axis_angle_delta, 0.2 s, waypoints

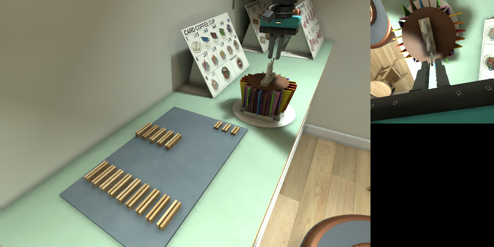R 485 -385 204, 0 0 -100, 98 -21 0, 14. Camera 502 420 462, 31 -76 -57, -94 -34 -5

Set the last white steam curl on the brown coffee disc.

position: -3.9 0.9 6.3; rotation: -0.07 -0.03 -1.00 0.5; gripper: 5.4
